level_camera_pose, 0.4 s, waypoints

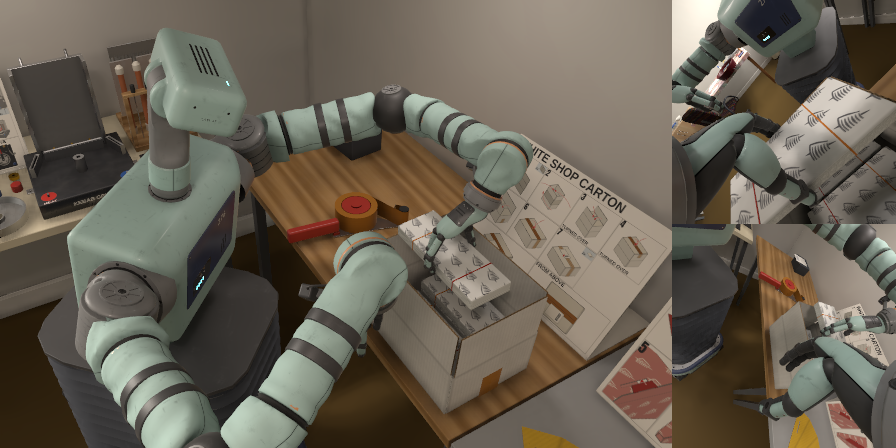R 44 705 595, -6 98 -20, 26 21 94, 53, tips 13 6 104, 18 72 105, 4 72 105. L 205 742 814, 11 99 6, 87 -12 48, 81, tips 13 8 104, 18 -86 105, 3 -85 105. Base. Camera 997, 0 64 77, 100 0 0
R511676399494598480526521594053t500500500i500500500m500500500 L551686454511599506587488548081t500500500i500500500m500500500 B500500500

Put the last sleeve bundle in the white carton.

Rt500501500i500501500 L549711452508600504587491548065t499477501i499521503m500513500
